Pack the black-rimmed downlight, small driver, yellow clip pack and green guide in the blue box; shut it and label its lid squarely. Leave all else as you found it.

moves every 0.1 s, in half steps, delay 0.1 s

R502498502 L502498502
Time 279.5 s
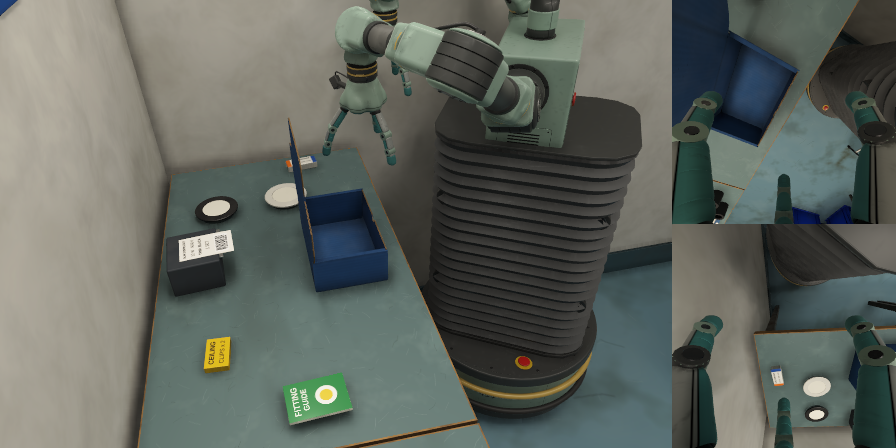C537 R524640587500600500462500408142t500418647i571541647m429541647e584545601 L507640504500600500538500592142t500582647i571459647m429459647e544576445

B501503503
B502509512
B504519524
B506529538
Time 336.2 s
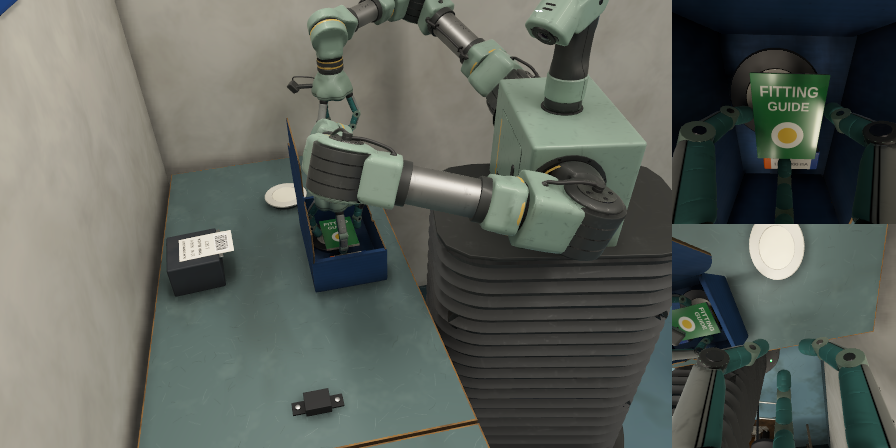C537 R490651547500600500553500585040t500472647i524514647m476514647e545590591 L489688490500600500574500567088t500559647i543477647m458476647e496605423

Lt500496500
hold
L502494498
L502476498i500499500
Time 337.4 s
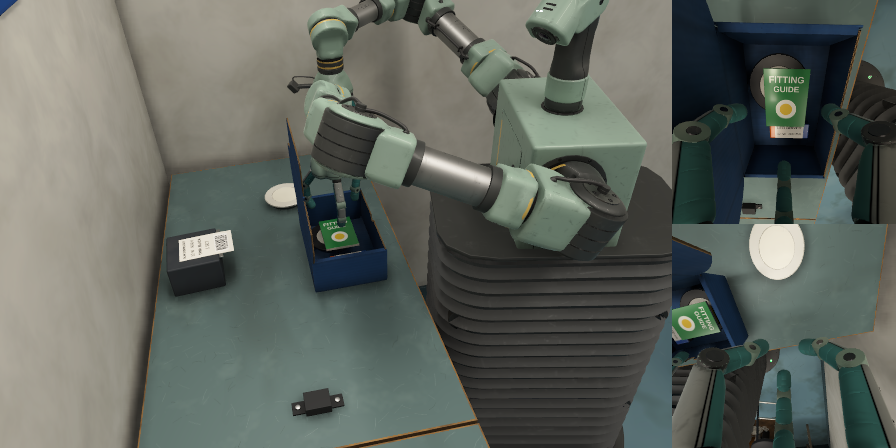C537 R490651547500600500553500585040t500472647i524514647m476514647e545590591 L489667490500600500575500567094t500555647i547473647m453473647e500592422

hold
hold
B496500505
B484499519
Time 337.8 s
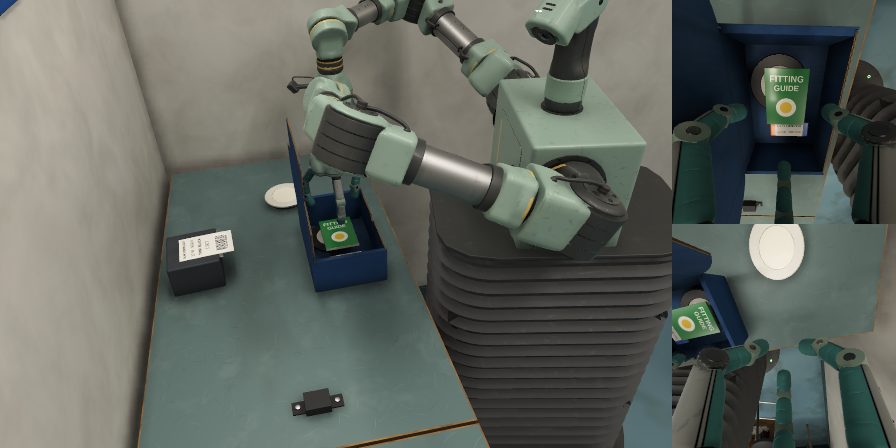C537 R490652547500600500553500585040t500472647i524514647m476514647e545590591 L489666489500600500574500567094t500555647i547473647m453473647e501591421

B468497538
B455495554
B450495560
B452496557
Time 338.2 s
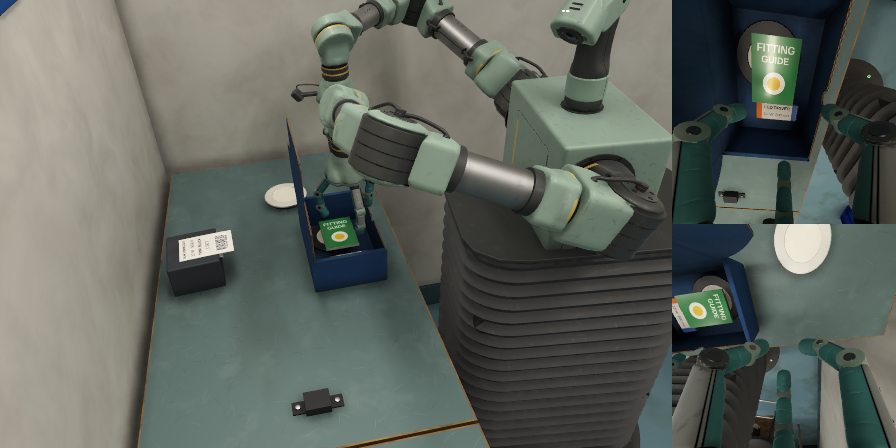C537 R497651533500600500541500591040t500472647i524514647m476514647e545590585 L503666476500600500565500576094t500555647i547473647m453473647e523591410

B463497544
B480498525
hold
hold
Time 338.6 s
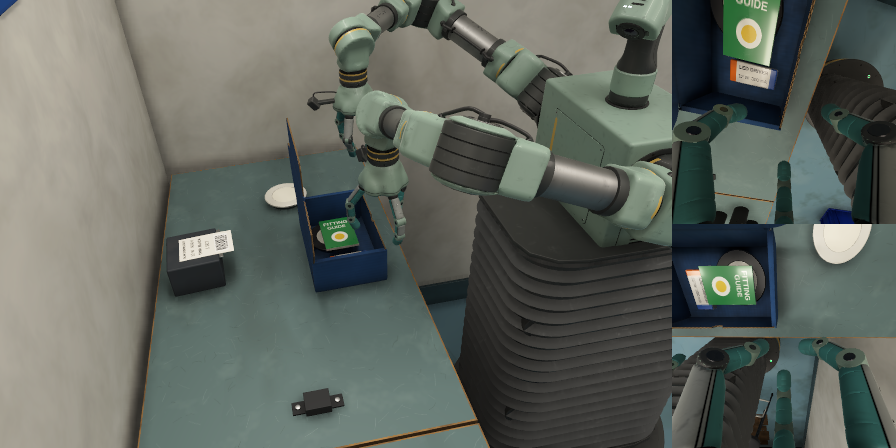C537 R502651525500600500534500594040t500472647i524514647m476514647e545590580 L513666469499600500558500581094t500555647i547473647m453473647e538592405

L498500498
hold
hold
hold
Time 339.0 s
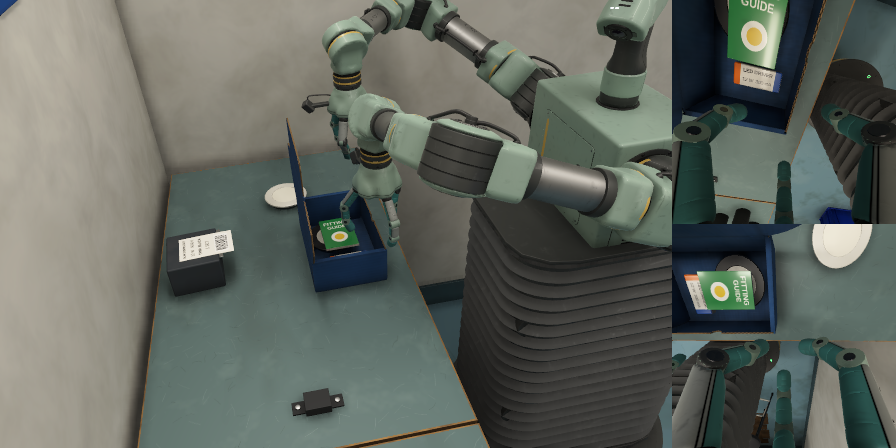C537 R501651525500600500534500594040t500472647i524514647m476514647e545590580 L512666469500600500558500581094t500555647i547473647m453473647e537591405

hold
hold
hold
hold
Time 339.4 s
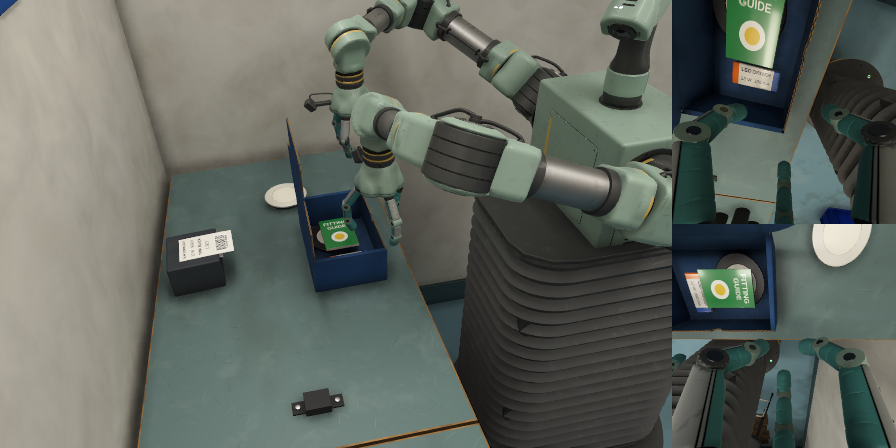C537 R501652525501600500534500594040t500472647i524514647m476514647e545590580 L512666469500600500559500581094t500555647i547473647m453473647e537592405

hold
R496492500498500500500 L499488488502492500500t500494500i495503500m505503500
R486488501496500500500 L494480477506480497500t500488500i490506500m510506500
R472484503492500499500 L488466457510466495500m510506500
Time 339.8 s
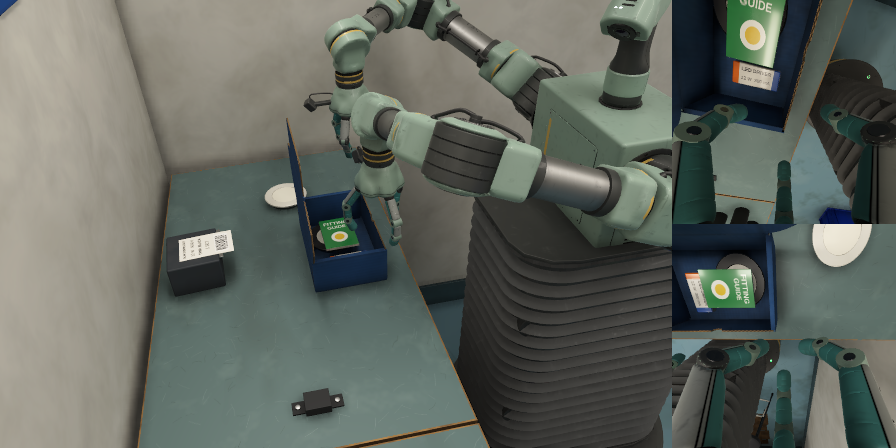C537 R500651526500600499534501594040t500472647i524514647m476514647e545590580 L511665468500600501556499583085t500550647i544475647m456475647e538591403

R462478502490500499500 L484456445511454493500t500489500i490506500m510506500
R452474505488500497500 L481446434513446493500t500488500i489506500m511506500
R444468506486500497500 L479442430515440492500t500488500i489506500m511506500
R437464509482500498500 L475442430515438492500t500488500i489506500m511506500
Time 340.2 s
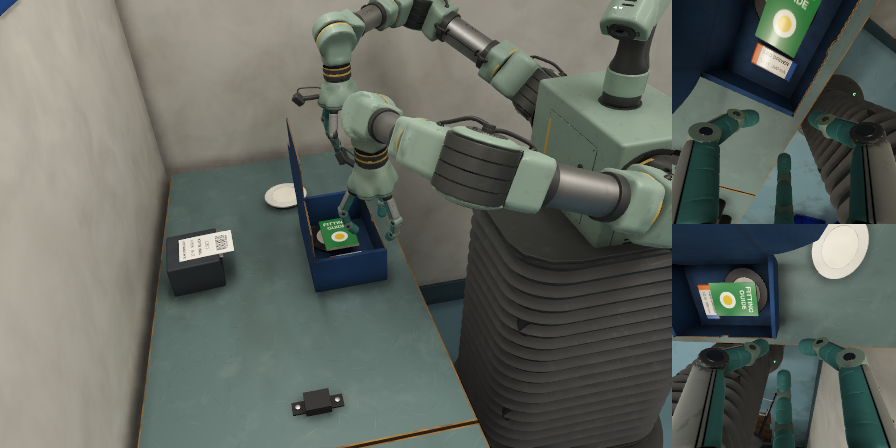C537 R494648526502600493534506594040t500472647i524514647m476514647e544590579 L509659460503600507534492594060t500537647i533481647m467481647e539590395

R431460509480500498500 L471444433515438492500t500497499i495503499m505502499
R427460510480500498500 L463446437515438492500t500497500i497502500m503501500
R425462510482500498500 L456446442515440492500t500498499i497502499m503502499
R425466510482498498500 L446448447515440492500t500493499i493504498m507504498
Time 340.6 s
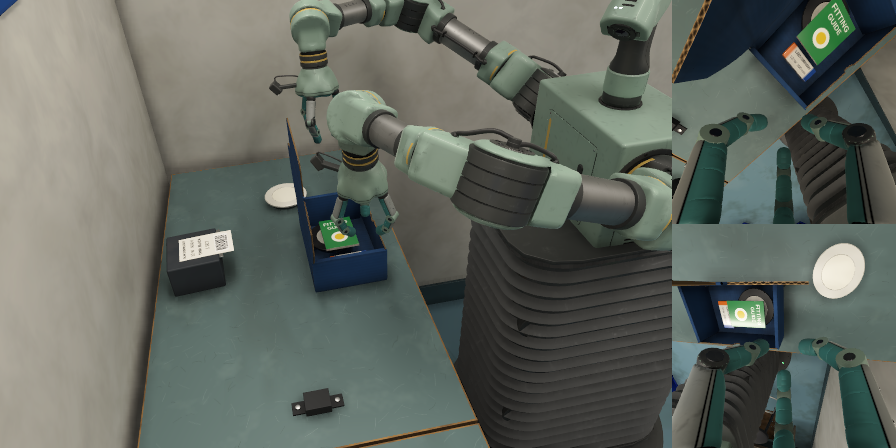C537 R480641528504598481534517593040t500472647i524514647m476514647e539590574 L502649448502598519494481598043t500530646i526485647m474485646e544589382

R425468510482498498500 L437450454515440490500t500499500i498501500m501501500
R429476509484500498500 L430450463515438490500t500497500i495503499m504502499
R432482507486500497500 L423452470515440492500t500502501i502499501m498499501
R444494502488500499500 L421460478513442493500m498499501
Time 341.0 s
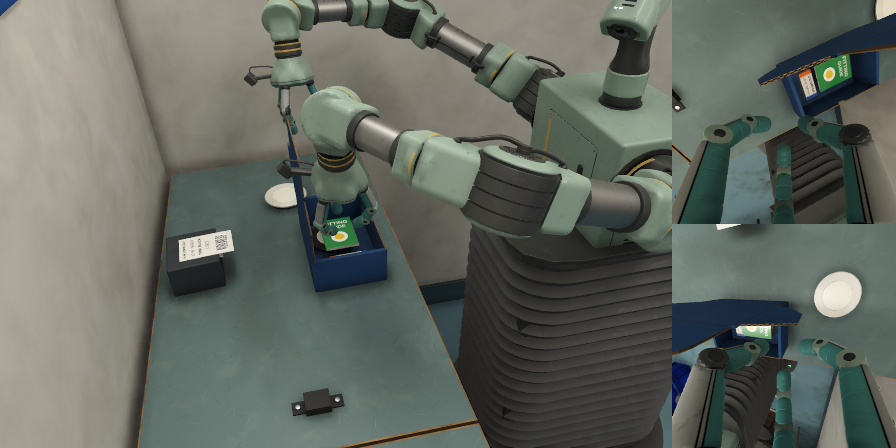C537 R468637529506596471534525591040t500472647i524514647m476514647e532591565 L491641442499596528460474588035t500526646i521488646m478487646e545589380

R458506498490500499500 L424472484514446495500i503498501
R473512495 L439494494510458495500
R489514493496500500500 L458510502508472497500
R497510494 L481514506504486500500
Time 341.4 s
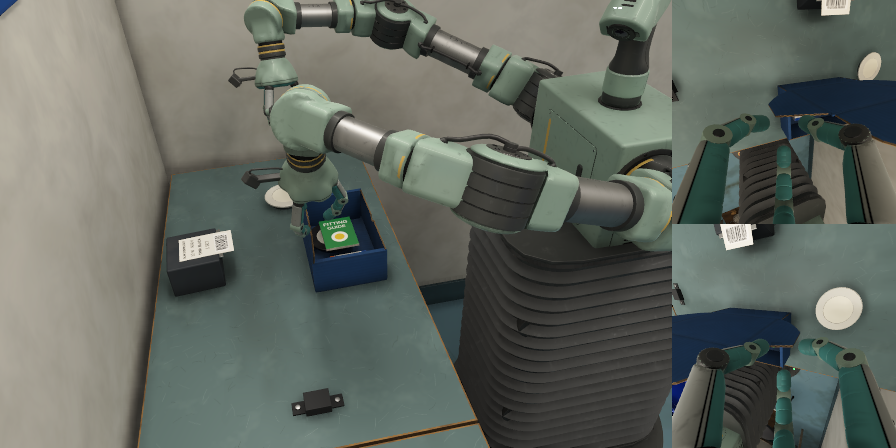C537 R461639529507594467534529589040t500472647i524514647m476514647e527594558 L479639441495594533438471573039t500528647i524486647m476486647e542591384

R504504496
hold
L504498498
L502498498500500500500
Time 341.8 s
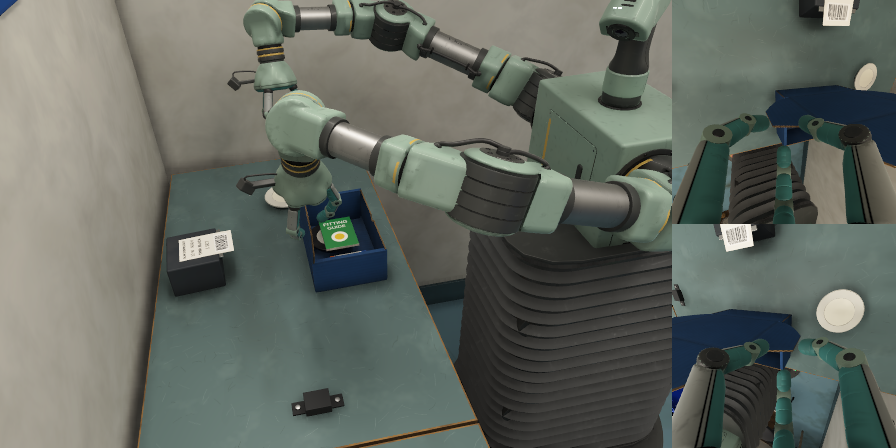C537 R461640528506594466534530589040t500472647i524514647m476514647e527594559 L478640441494594534436470571040t500528647i524486647m476486647e542592385

L502498498
hold
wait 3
R506496497 L506496497
hold
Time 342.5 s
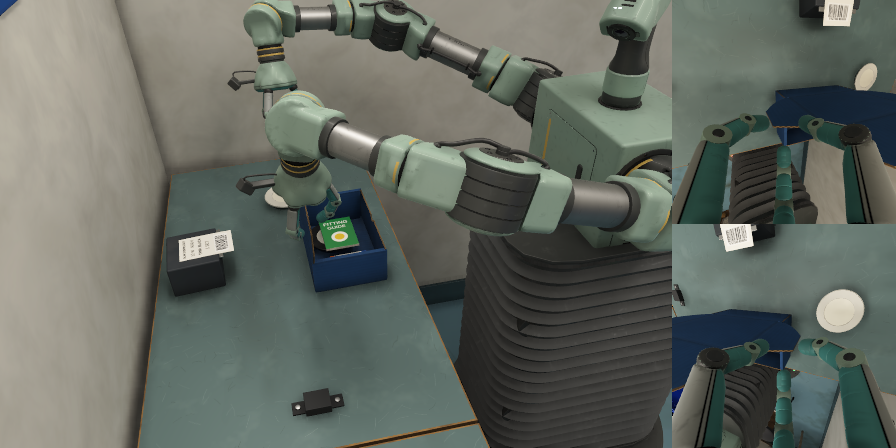C537 R461640528506594466534530589040t500472647i524514647m476514647e527594559 L478640441494594533436471571040t500528647i524486647m476486647e542592385

hold
R506498497
hold
hold
hold
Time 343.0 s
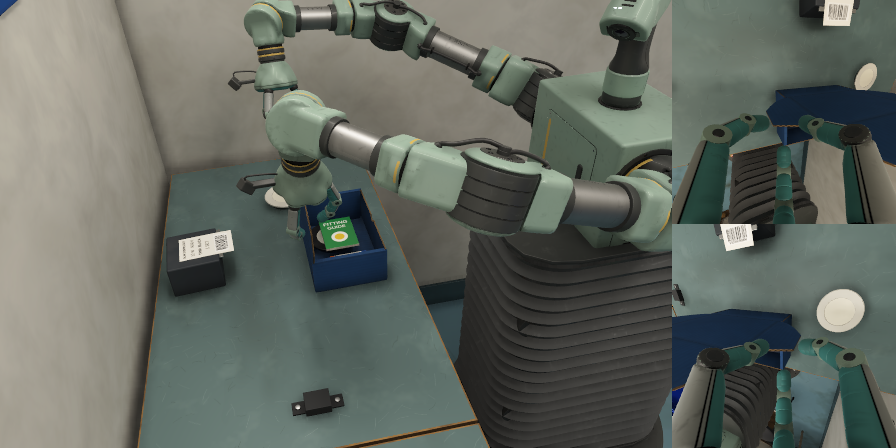C537 R461640528506594466534530589040t500472647i524514647m476514647e527594559 L478640441494594533436471571040t500528647i524486647m476486647e542592385

R507516489t500505500i495497500m505497500 L503518506t500495500i496503500m504503500
R508536483 L503538514
R512548481t500505500i495497500m505497500 L504550518t500495500i495503500m504503500
R510544483t500505500i495497500m505497500 L504544516t500495500i495503500m505502500
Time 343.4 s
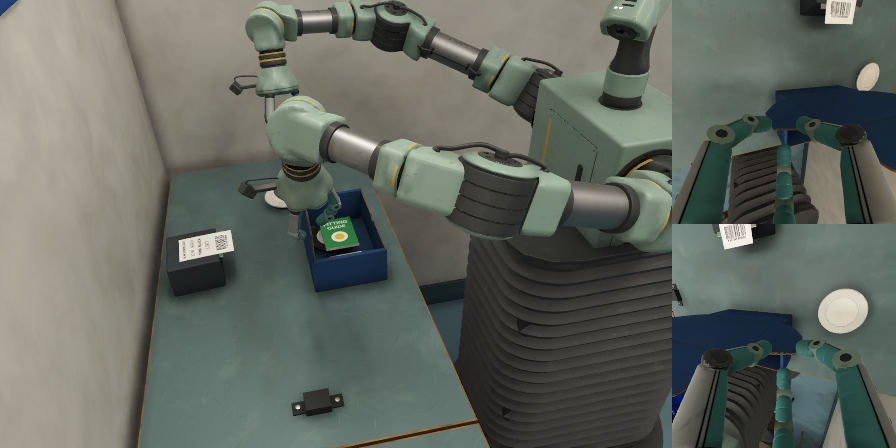C537 R462643527506594467534529589032t500476647i521512647m479512647e527595560 L478643442494594533436471571032t500524647i521488647m479488647e541593384

R511526489t500505500i495497500m505497500 L507526509t500495500i495502500m505502500
R511510493t500505500i495497500m505497500 Lt500495500i495503500m505502500
R510500497t500505500i495497500m506497500 L508500499t500495500i495503500m505503500
Rt500505500i495497500m505497500 Lt500495500i495503500m504503500
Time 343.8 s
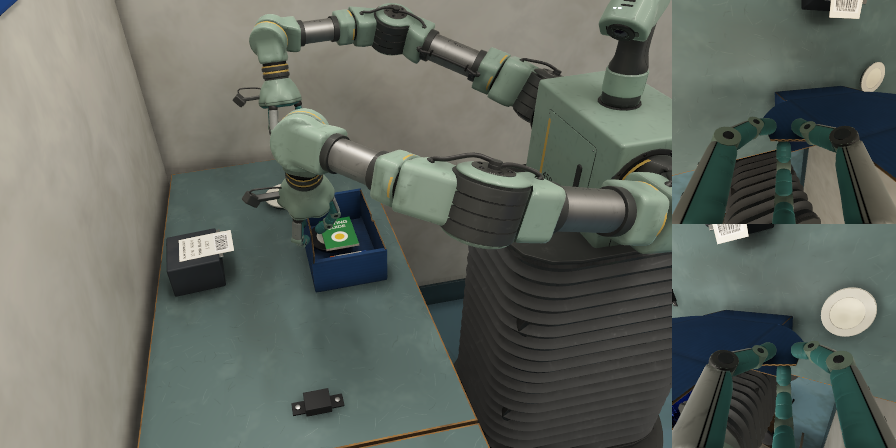C537 R463648525506594467534530589018t500482647i515508647m485508647e528598563 L478648444494594533436471571019t500517647i515491647m484491647e540596384

Rt500505500i495497500m506497500 Lt500495500i495503500m505503500
Rt500505500i494497500m506497500 Lt500495500i495503500m505503500
Rt500505499i494497499m506497499 Lt500495500i495503500m505503500
Rt500505500i494497499m506496499 L504498500t500495500i495503500m505503500
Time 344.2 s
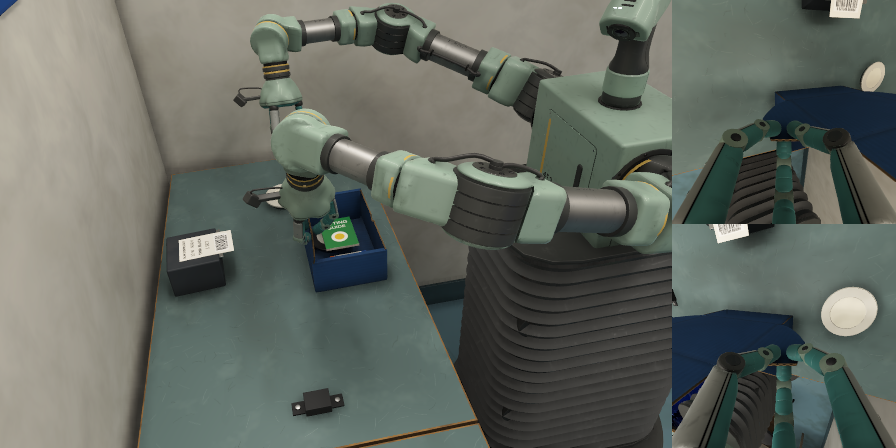C537 R463648525506594466534530589007t500488647i510505648m491506648e528598564 L478648444494594533436471571007t500512647i510495647m490494647e540596384

Rt500505500i499500499m501499499 Lt500495500i494503500m503502500
Rt500505500i499500499 Lt500494500i499500499m501500499
Rt500503498i494498497m507496496 Lt500497498i495502497m505503497
Rt500507495i488494494m514491492 Lt500493495i489505493m512507493
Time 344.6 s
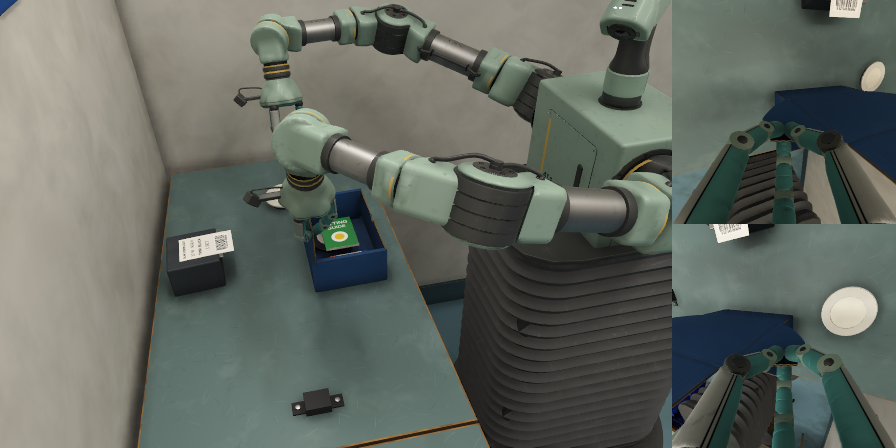C537 R463648525506594466534530589004t500491647i508504647m490506648e528598563 L479648444494594533436471571003t500508648i508496647m490494648e540596384

R502498500t500511493i483491490m520488488 L502500500t500489493i484509490m517510490
Rt500512493i483491490m520488487 Lt500487493i482510488m519511488
Ri484493490 Lt500488493
Rm519490488
Ri484494490
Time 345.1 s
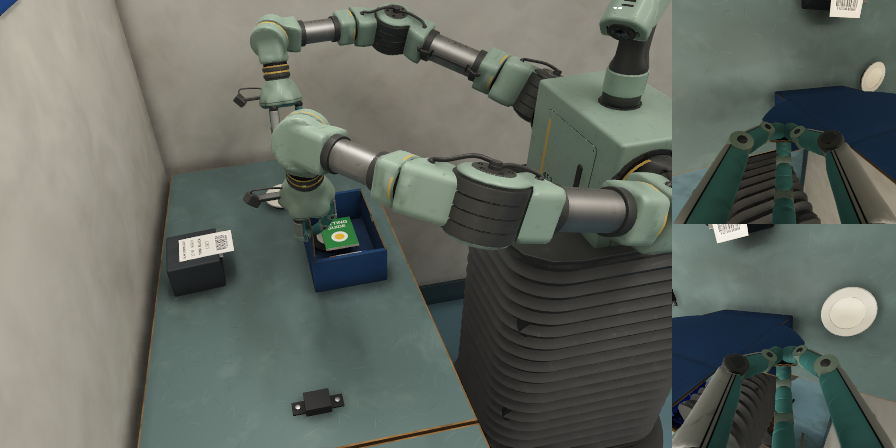C537 R463649525507594466534530589000t500491646i506502646m492505647e528598563 L478648444494594533436471571000t500507646i506497646m491495647e540596384

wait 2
R508496497500510500500 L508498501500490500500
R514496497502522498500 L512498503500478498500
R520496498504536498500 L519498506498464496500
R526496497504544496500i484495490m518488488 L523498508498456496500
R528496495504548496500 L525498509500452496500
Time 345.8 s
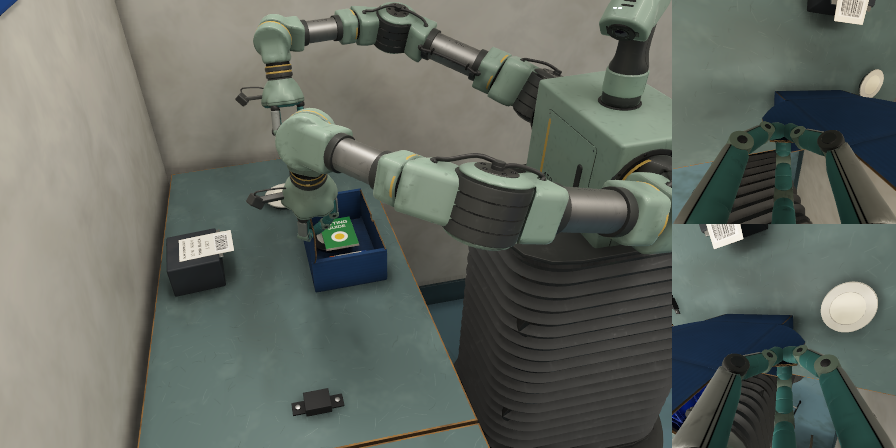C537 R464649525504594467543528586000t500492646i506502646m492505647e530598566 L480648445492594532429472564000t500507646i506498646m492494647e541596383

R527496493502550496500i483496490 L525498511500450496500m516512489
R527496491502550496500m517487488 L526498513502450496500i483508489
R529496489500550496500i482496490m517486488e523496528 L524496516502450496500
R529496489500550498500m516485488 L524496518504450498500
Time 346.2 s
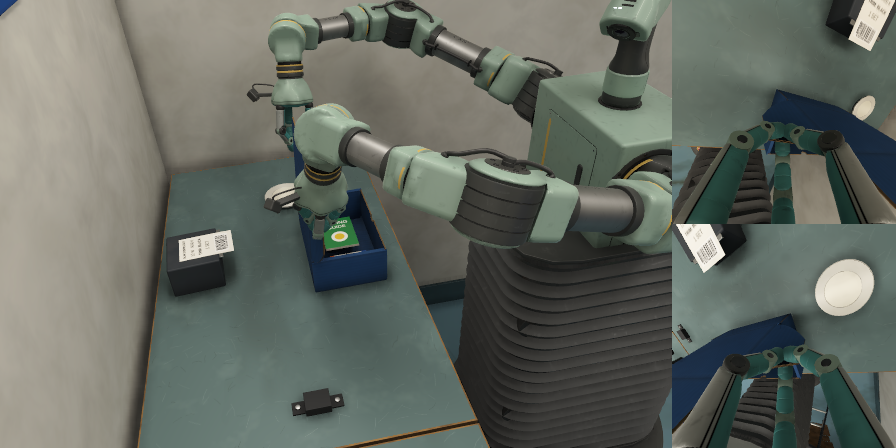C537 R468649525496595469568525569000t500493646i507502646m493506647e535598574 L483649446485595528412474539000t500507646i507498646m493494647e543592380

R529496487498550498500 L522496518504450498500m515513489
R527496485498550496500 L520498518504450498500
R526496483496550496500i482496490 L520498518504450498500
R524496483495548494500m516485488 L518498520506450495500
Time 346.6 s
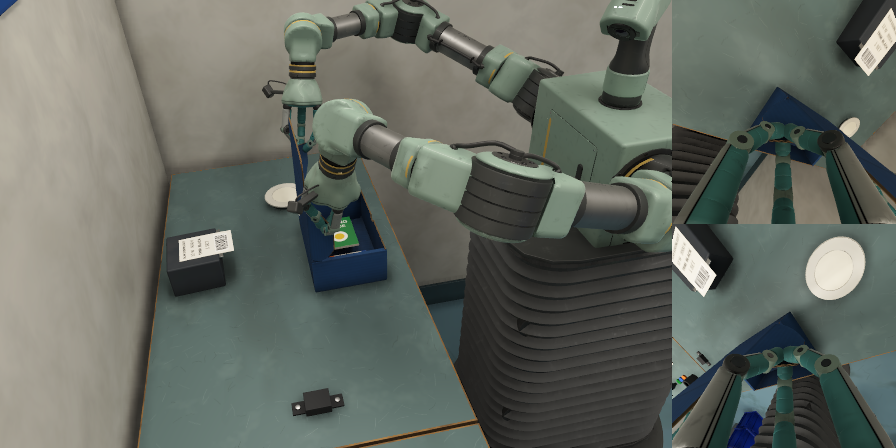C537 R472649524489595470585525547000t500493646i507502646m493506647e540597579 L486649449479595524404476513000t500507646i506498646m492494647e544590380

R524496481495548492500 L518498522508450495500i482507489
R522496482493548491500 L516498522510452495500
R522496480493550491500 L514498523512452495500i483508489e498490518
R522496480493550491500 L514498523511452493500e496492521
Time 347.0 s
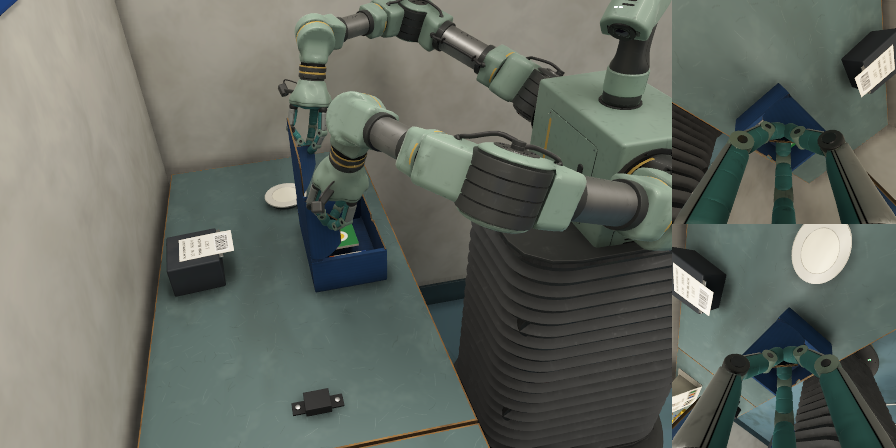C537 R476649522485594471595522521000t500492646i506502646m492505647e542598581 L489649452475594521404478484000t500507646i506498646m492495647e544588382

R520496478493548489500t500511493i482498490 L513498525511452493500
R520498478491548489500i484492489 L513498525513452493500
R520498478489548489500t500511494 L511500525513452493500
R522500476489548491500 L513500525516452494500
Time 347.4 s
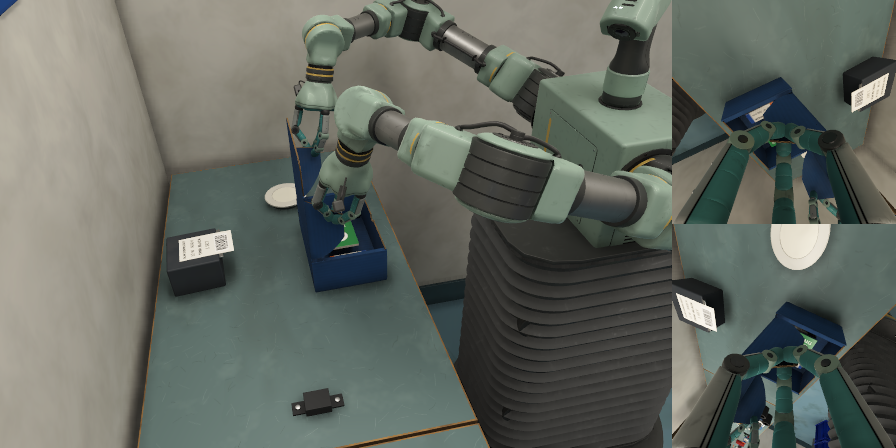C537 R478649519482594471598516493000t500492646i507501646m492505647e542598582 L490649456473594520411484457000t500508646i506499646m492495647e544587385

R524504475487544491500 L515504527516454496500
R540518480480532498500e521522528 L531518529521468506500
R557534488472516505500 L549536529524484516500
R568552499467502511500 L563554522527500523500m518511488
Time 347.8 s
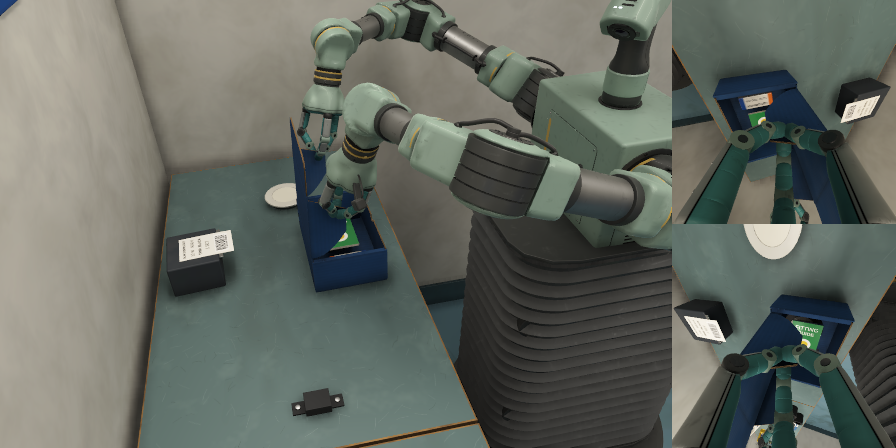C537 R483650515478592468594511469000t500491646i506500646m491504648e546601586 L493650460468592522424489436000t500508646i506499646m491495647e544588384

R567566507465492516500i484494490m520489487 L566568515527508527500
R560578512464488518500 L561578506527512527500
R552582513466486518500 L552584501527514527500
R539578512469486515500 L542580498523514526500
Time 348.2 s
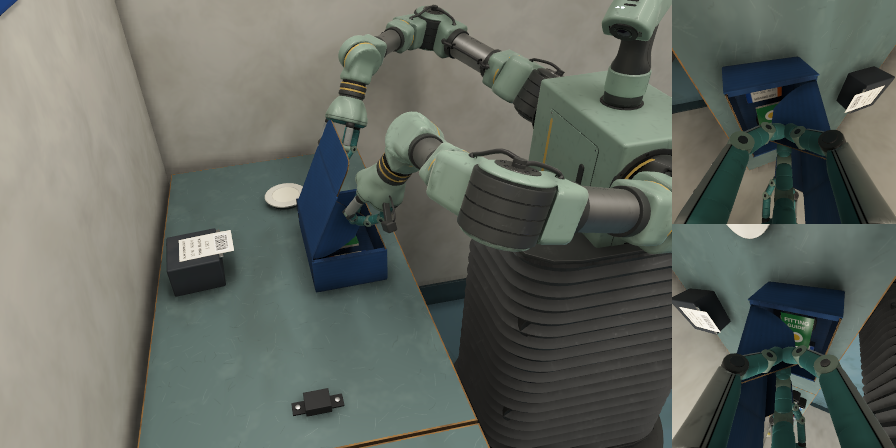C537 R492658516472584453594514468001t500492646i505501645m490505649e555611596 L502659463457584534424486436001t500507645i505498646m489494648e544594377

R529566509475486513500 L530566497520514522500e498590458
R517542506483490508500 L520544498
R510520503
Rm522487485
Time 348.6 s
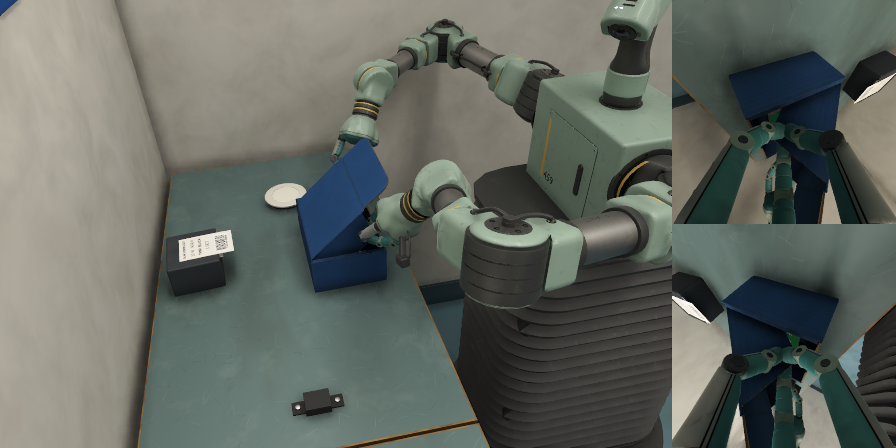C537 R497670518469573439595517472001t500492646i505501645m489506650e565621603 L507670463449573546422483440002t500507645i505498646m489493649e544608369

hold
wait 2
Lt500491495i487506491m519511487
Lt500500498i497500496m508505493
Lt500511501i509493500m497499497
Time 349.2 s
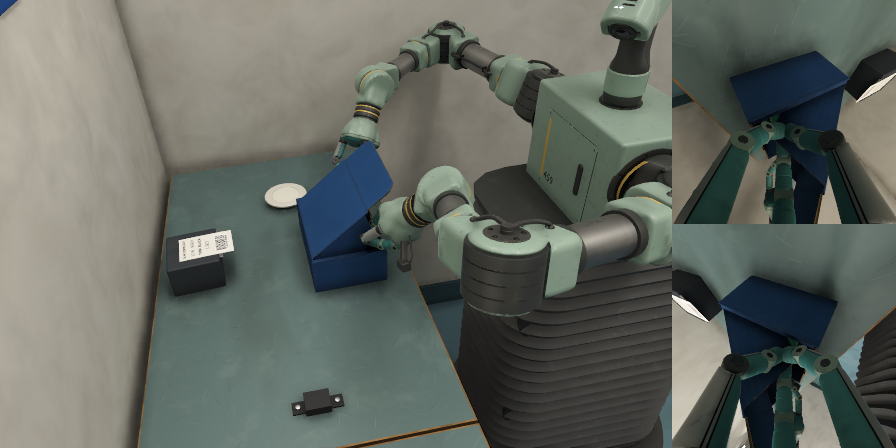C537 R497671518469572438595517473001t500492646i505501645m489507650e566622603 L507671464449572546422483440002t500507645i506498646m489493649e543609369

Lt500514501i513491501m493496498
R504498498500500500500 Lt500515502i513491502m492495498
Li511492502m493496500
Lt500504501i506496501m497498500
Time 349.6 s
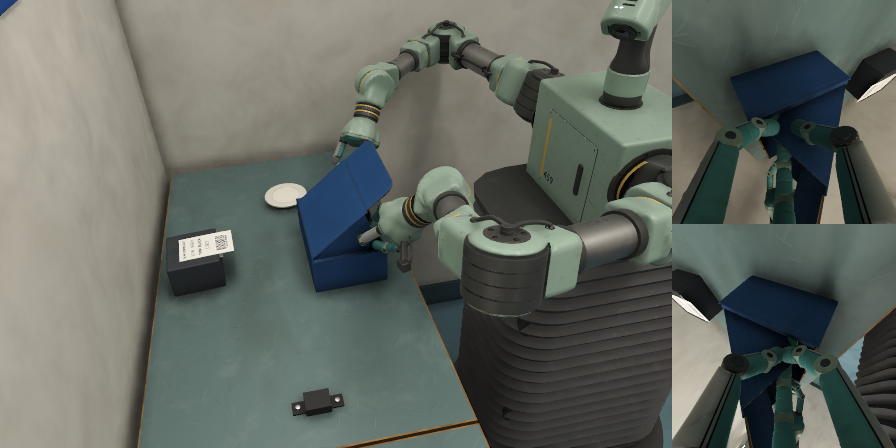C537 R497671518469572438595517473001t500492646i505501645m489506650e566622603 L507671464449572547421484440025t500522646i517491646m482490646e544609369

Li502498500
L510490499t500498499i496502498m503502499
L526478501t500494498i491505497m507504498
L545464487i492504498m506503498
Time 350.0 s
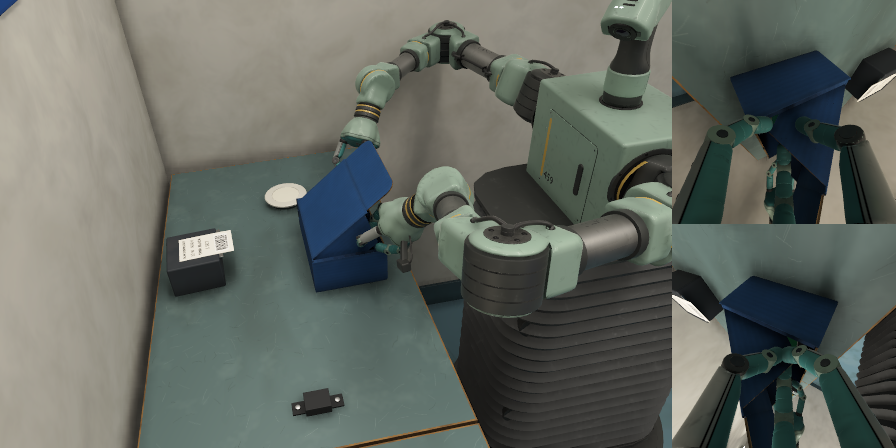C537 R497671518469572438595517472001t500492646i505501645m489506650e566622603 L508671464449572547421484440030t500524647i520488646m481489646e544609369

R502498498 L558452462t500497499i495503499m503502499e534464458
L553456448t500503501i504497502m496498502e543468445
L536470460i506497502e532478461
L518488480e514492482
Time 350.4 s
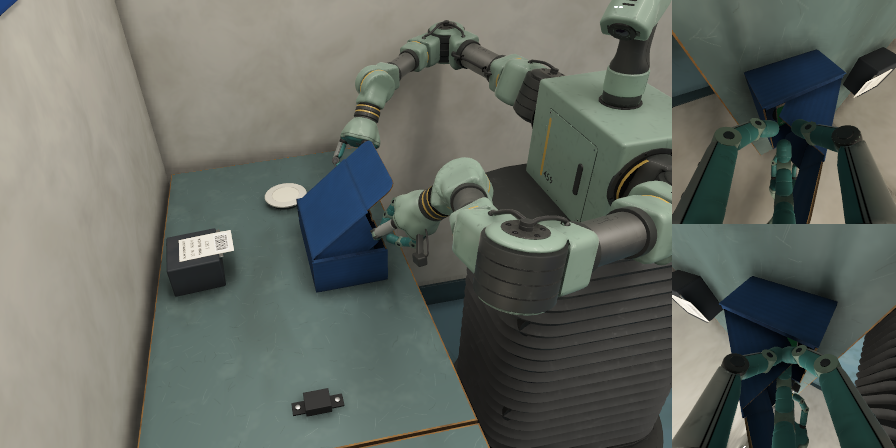C537 R497671518469572438595517472001t500492646i505501645m489506650e566622603 L516664458449572547421483440021t500520645i515491645m484491645e549604362

L506498495500500500500t500501501
hold
hold
hold
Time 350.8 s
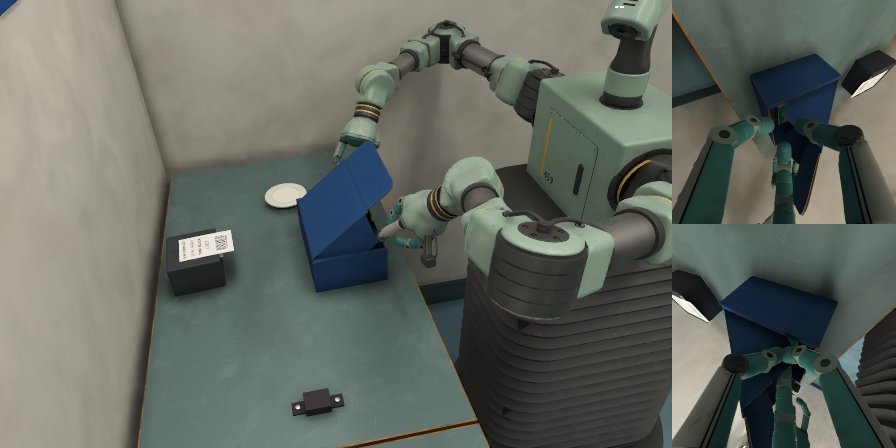C537 R497671518469572438595517472001t500492646i505501645m489506650e566622603 L517663457449572547421483440028t500522647i519489646m482489647e550603362

L507488513498508504500t500504500i504498500m496498500
L513476531495518507500t500512500i511494500m489493500
L516448555491532511500t500520500i518490500m482489500
L513424571487542513500t500525500i522487500m477487500e497424553
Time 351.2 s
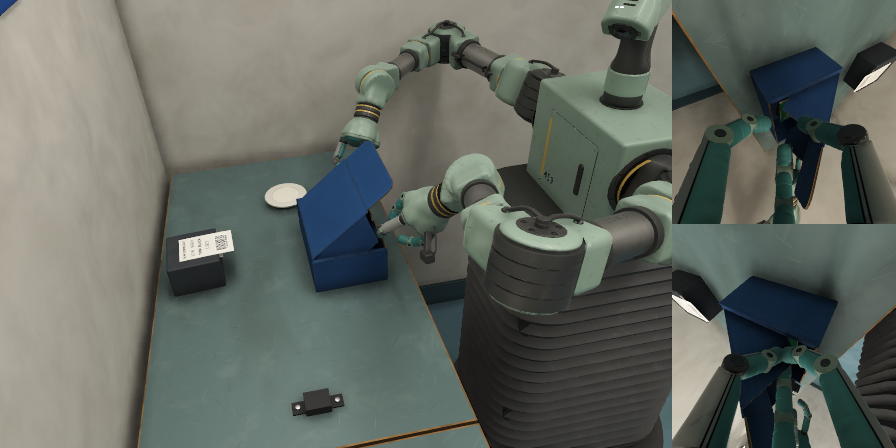C537 R497671518469572438595517472001t500492646i505501645m489506650e566622603 L518661460450572549419481445041t500529647i525486646m476486647e549602363

L511398583488546515500t500527500i524486500m475486500e504404562
L509386588486548516500t500526500i525485500m475486500
L511378589488548515500t500526500i525485500m475485500
L509378590486548516500t500522500i521487500m479487499
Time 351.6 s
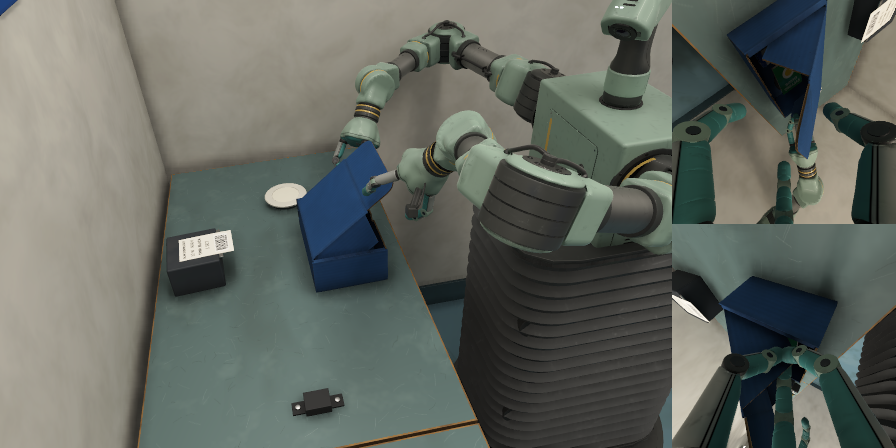C537 R497671518469572438595517473001t500492646i505501645m489506650e566622603 L520646474458572555410470469106t500561647i552470647m448470648e549588372

L501380588486550516500t500514500i515492499m485491499
L489390588486552516500t500507500i507496499
L468422582486554516500t500506499
L455462569486552516500t500504499
